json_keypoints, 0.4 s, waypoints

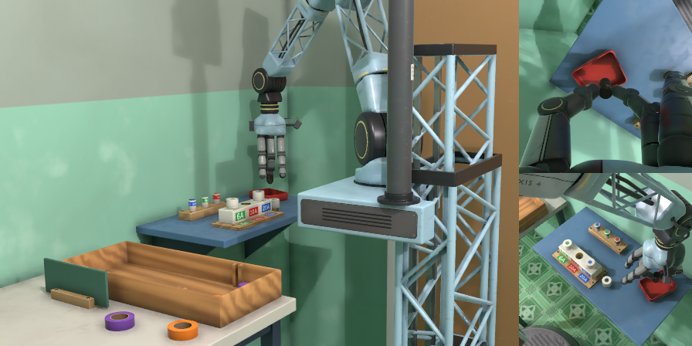R 588 -269 104, 0 1 -100, -62 78 0, 16, tips 0 -21 175, 30 103 173, 0 19 178, -30 95 176. Base. Camera -644 1536 444, 57 -81 -16, -82 -57 -2
{"arm": {"points": [587.4, -269.5, 224.3, 598.9, -283.0, 104.3, 576.2, -254.4, 104.4], "thumb": [0.0, -20.8, 175.4], "index": [30.3, 103.2, 173.3], "middle": [0.0, 19.0, 177.7], "ring": [-30.3, 95.0, 175.9]}, "base": [0.0, 0.0, 0.000]}

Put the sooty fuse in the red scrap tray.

{"arm": {"points": [586.4, -269.1, 217.5, 593.9, -277.5, 97.5, 580.5, -260.5, 97.5], "thumb": [0.0, -12.0, 172.6], "index": [30.3, 108.4, 169.4], "middle": [0.0, 4.7, 172.3], "ring": [-30.3, 94.9, 175.9]}, "base": [-0.2, 0.0, 0.000]}
